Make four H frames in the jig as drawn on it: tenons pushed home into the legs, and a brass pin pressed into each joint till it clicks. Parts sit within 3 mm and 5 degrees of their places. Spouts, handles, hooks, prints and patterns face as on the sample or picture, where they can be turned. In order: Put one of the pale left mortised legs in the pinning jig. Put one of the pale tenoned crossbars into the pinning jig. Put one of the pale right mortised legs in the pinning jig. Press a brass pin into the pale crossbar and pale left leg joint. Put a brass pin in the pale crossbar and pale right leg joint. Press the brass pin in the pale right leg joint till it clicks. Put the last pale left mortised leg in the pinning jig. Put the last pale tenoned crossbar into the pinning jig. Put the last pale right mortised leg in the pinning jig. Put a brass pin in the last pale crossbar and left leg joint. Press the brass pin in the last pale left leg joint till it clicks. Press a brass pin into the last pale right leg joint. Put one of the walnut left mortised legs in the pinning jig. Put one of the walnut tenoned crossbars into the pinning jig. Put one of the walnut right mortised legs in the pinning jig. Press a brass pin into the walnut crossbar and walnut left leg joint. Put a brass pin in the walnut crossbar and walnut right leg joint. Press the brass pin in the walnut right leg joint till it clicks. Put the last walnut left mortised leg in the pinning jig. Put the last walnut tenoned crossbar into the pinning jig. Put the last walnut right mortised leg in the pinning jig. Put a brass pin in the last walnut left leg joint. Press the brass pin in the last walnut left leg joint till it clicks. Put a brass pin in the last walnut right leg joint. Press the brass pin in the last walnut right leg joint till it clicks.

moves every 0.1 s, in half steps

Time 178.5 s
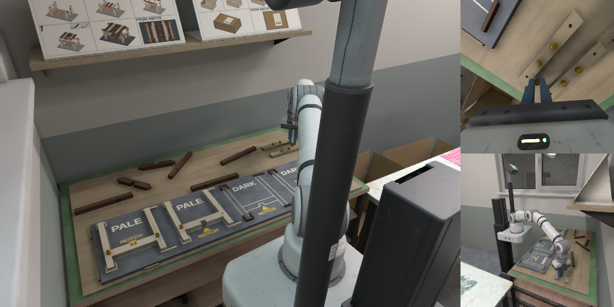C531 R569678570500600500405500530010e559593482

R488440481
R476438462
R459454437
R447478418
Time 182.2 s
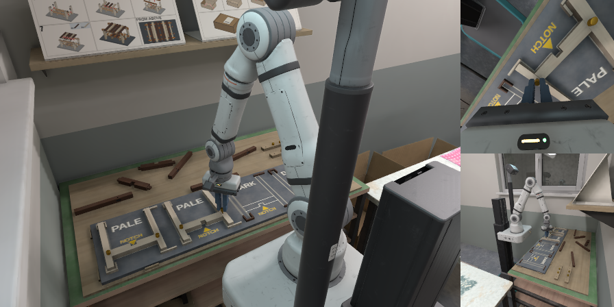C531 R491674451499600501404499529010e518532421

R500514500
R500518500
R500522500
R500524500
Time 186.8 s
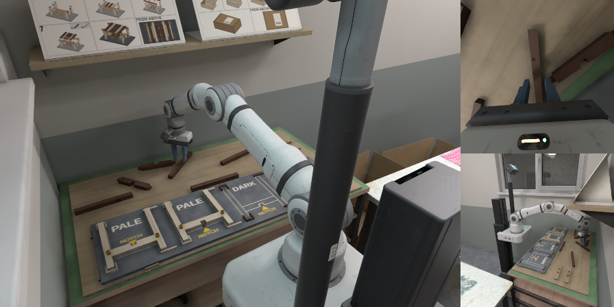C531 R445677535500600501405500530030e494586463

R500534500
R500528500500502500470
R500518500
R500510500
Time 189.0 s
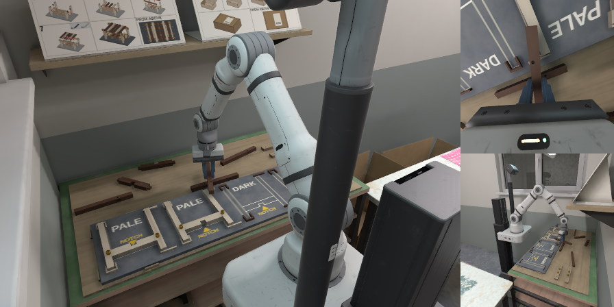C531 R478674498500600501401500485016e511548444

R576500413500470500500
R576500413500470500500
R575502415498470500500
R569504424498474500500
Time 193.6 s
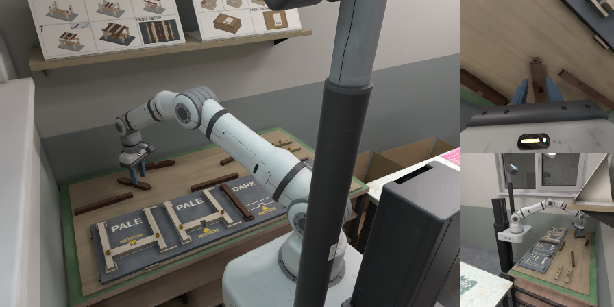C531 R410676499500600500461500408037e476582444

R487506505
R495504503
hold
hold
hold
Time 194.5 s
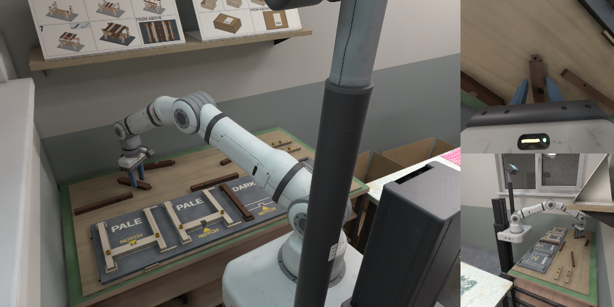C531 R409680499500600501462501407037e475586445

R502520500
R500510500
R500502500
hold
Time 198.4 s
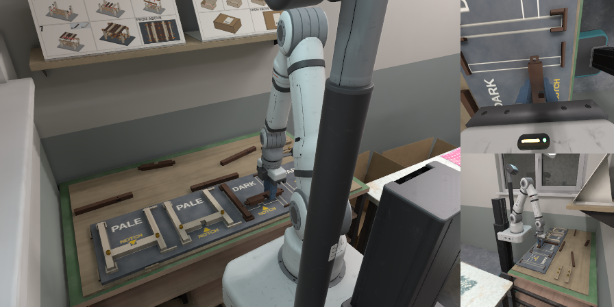C531 R532677472500600501546501411024e539534436

R498512500
R496524499500502502500
R496524499
R496514499
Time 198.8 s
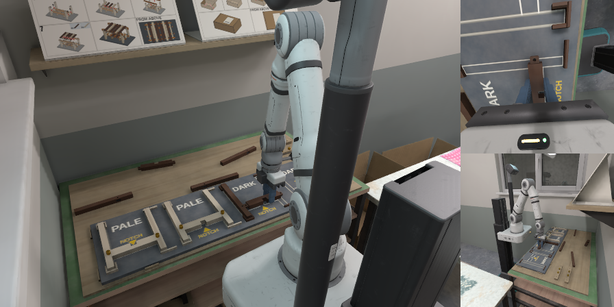C531 R532681472499600500546501411024e538536439

R493506496
R487502493
R482502490
R476502486
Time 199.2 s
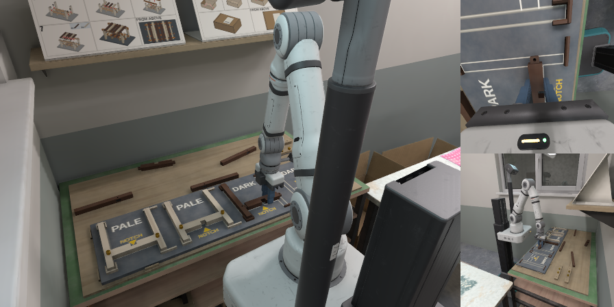C531 R530682472500600501546501411024e537536439

R471502485
R473502485
R480502489
hold
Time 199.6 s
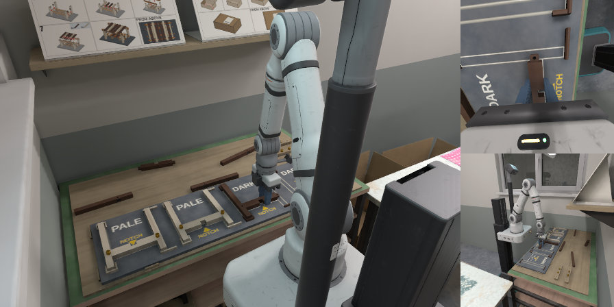C531 R528682470501600502546501411025e535536438

R493500494
R500500500497500503510
R502500500
hold
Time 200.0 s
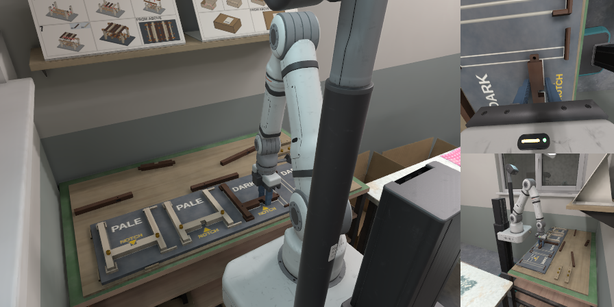C531 R528682470500600501546501411035e535536439

hold
hold
hold
R500486500
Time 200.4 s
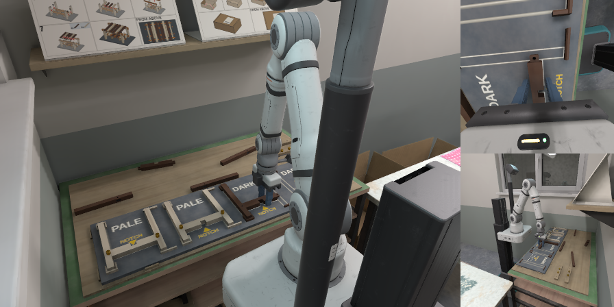C531 R528682470499600500546501411035e536536439

R496472499
R477464501
R452468501500500500495
R421480502
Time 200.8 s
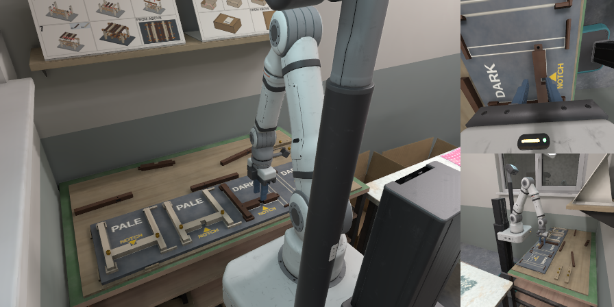C531 R524676471499600500546501411035e534533433

R397492503
R383500502500498500500
R378500503
R378500503
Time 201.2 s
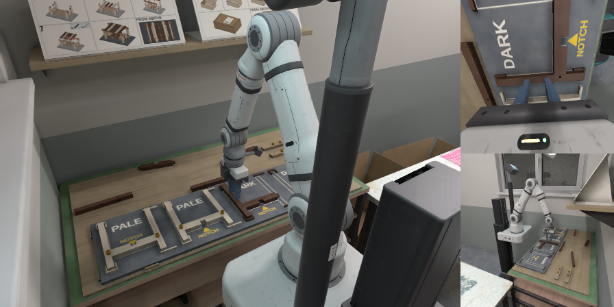C531 R498674471500600501546501411030e523535432

R378500505
R378502505
R378500503500498500500
R380500503
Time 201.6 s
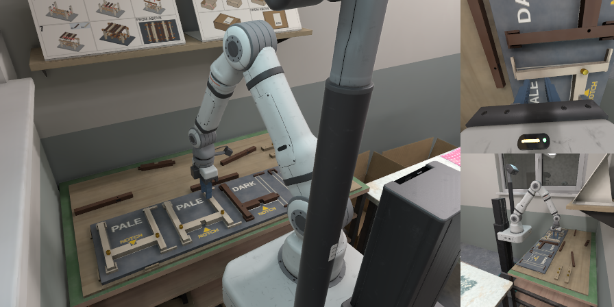C531 R474674472500600501547500412030e510540431

R380500503500498502500
R380500503
R380500503
R378500503
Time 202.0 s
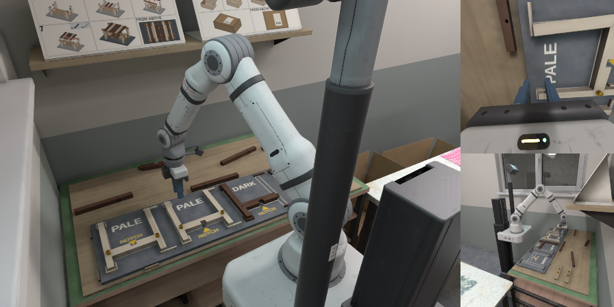C531 R449674473500600500547501412030e498547431

R380500505500498500500
R380500505
R380500503
R378500503
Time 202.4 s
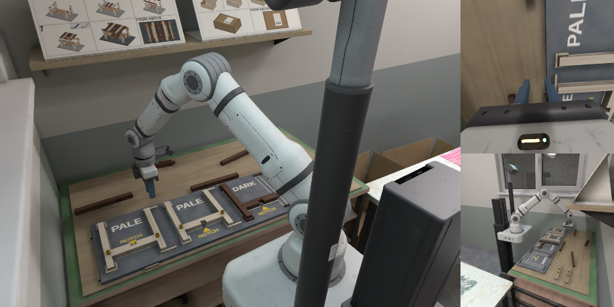C531 R424674474500600500548500412030e485557431

R380500503
R380500503501498502500
R382502503
R393506502
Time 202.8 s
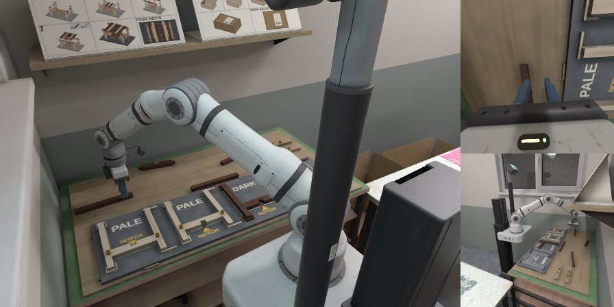C531 R403674474500600501549501413030e473572431

R411510504
R440512502
R467510503
R485506501
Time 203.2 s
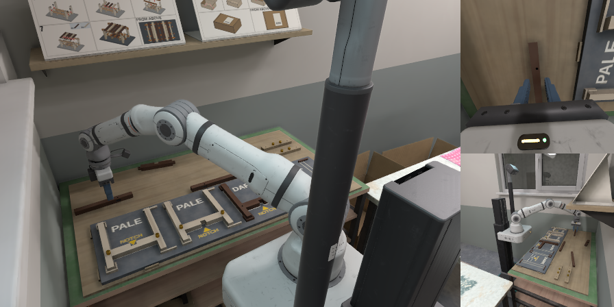C531 R389677475500600501549501413030e466586432

hold
R498500500
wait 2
R500512500
R500526500
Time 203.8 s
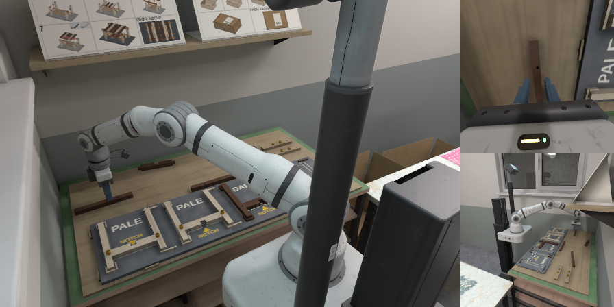C531 R389677475499600501549501413030e465588432

R500534500
R500530500498498500470
R500518498
R500510500500500500500
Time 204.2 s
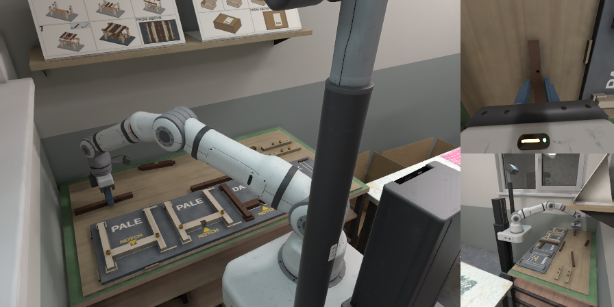C531 R388683475499600500550501413028e464591433

hold
hold
hold
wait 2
R502480500
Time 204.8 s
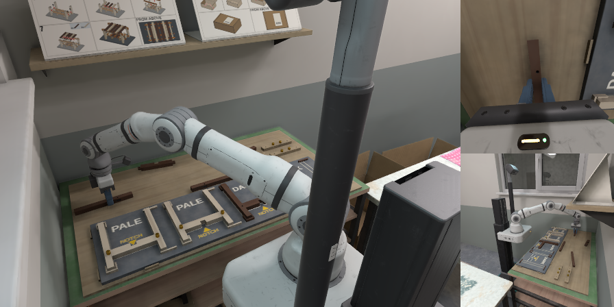C531 R388684475499600501549501413016e464591432

R506458499
R522436501500506500500
R545434502500514500500
R573452505500524500500
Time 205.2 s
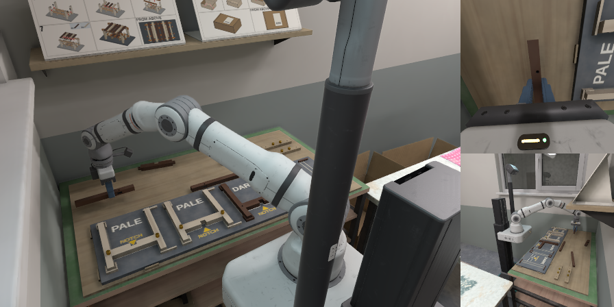C531 R393674475499600501546501411016e468581432

R597476506500530500500
R609494507500532498500
R613498508499534498500
R613500508498534500500
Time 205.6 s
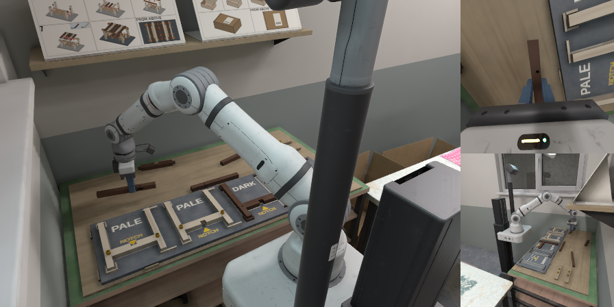C531 R414671476499600501525501403016e479564432

R613498508500534500500
R611498507500534498500
R611498507500534498500
R611500509500534500500
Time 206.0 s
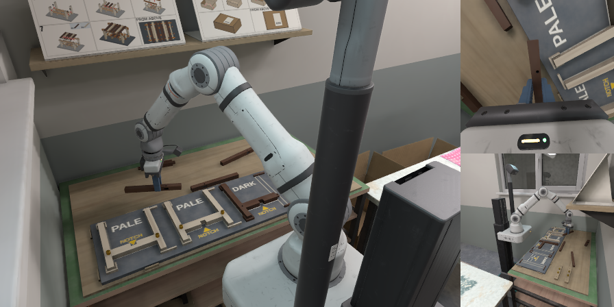C531 R436671478500600501501501400016e491553433

R613498508500534500500
R611498507500534500500
R611500507500534498500
R611500507499534498500
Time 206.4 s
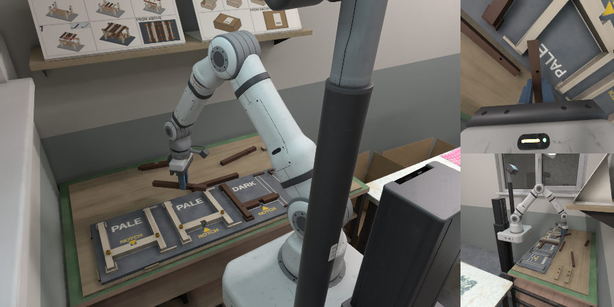C531 R456671479499600501480501402016e503545433

R611500507498534500500
R611498507500534500500
R613498508500532498500
R611498507500532498500
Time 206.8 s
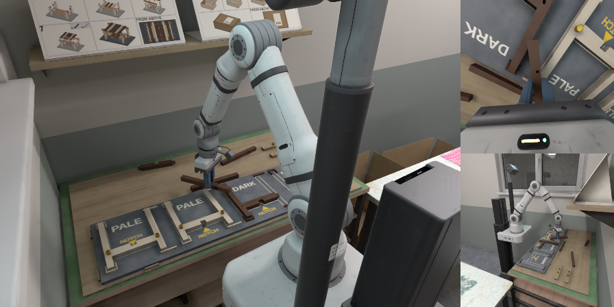C531 R482671481499600501455500411016e515539434

R611500507500534498500
R611500507500534500500
R611500507500534500500
R613500508500534500500
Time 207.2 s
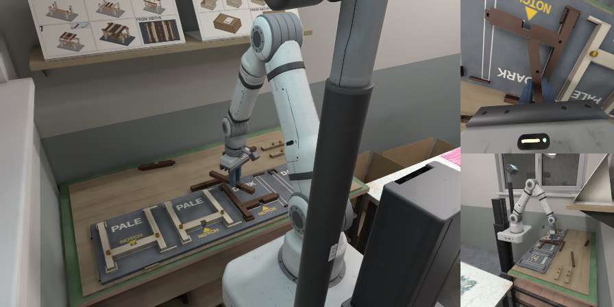C531 R505671482499600501435500424016e526536435

R611500507500534498500
R611500507500534498500
R609504507500532498500
R599512508500530498500
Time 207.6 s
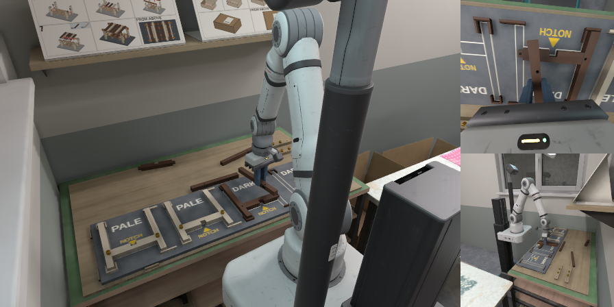C531 R527672483499600501419500442016e538534436

R583520507500526498500
R554524504498518500500
R532524503500508500500
R514516501
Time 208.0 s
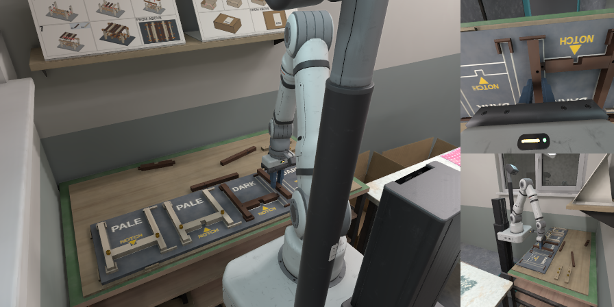C531 R540676485499600500412500453016e544536440

R504508499
hold
R498500500500502500500
hold
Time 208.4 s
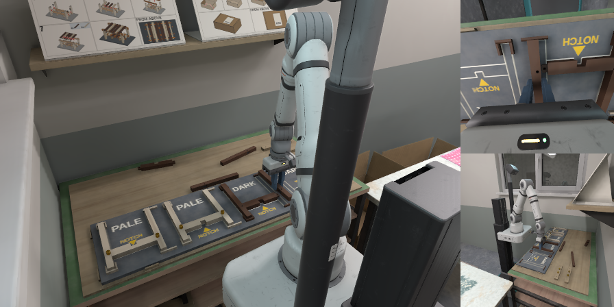C531 R541677484500600501411500454016e544537441

R500500500
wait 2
R500498502502500500500
R500496502504498501500
R500496502504498501500
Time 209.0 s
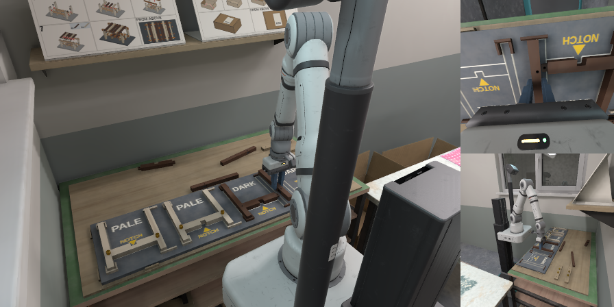C531 R540677485499600502411501454016e544537441

R500496500503500503500
hold
R500498500
hold
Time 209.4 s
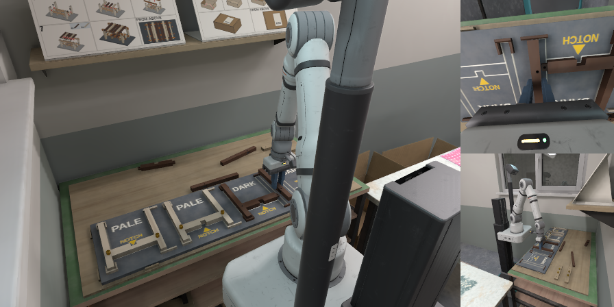C531 R540677485498600504411500454016e544536440

hold
hold
R500506500502500499500
R500514500
R498518500
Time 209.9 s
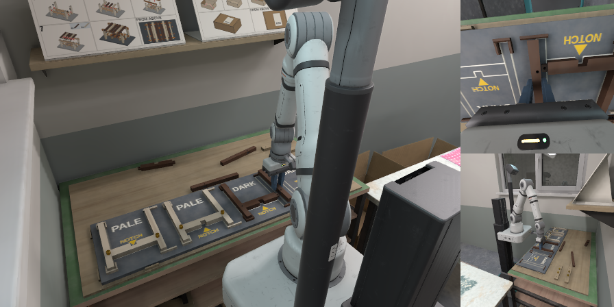C531 R540678485499600505411501454016e544537441

R500518500
R498514500
R497510497
R493506496
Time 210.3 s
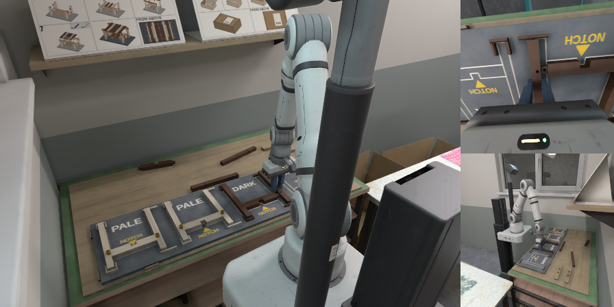C531 R540680485499600505411501454016e544538443

R487506493
R481504492
R478502489502502500500
R478502491502504500500
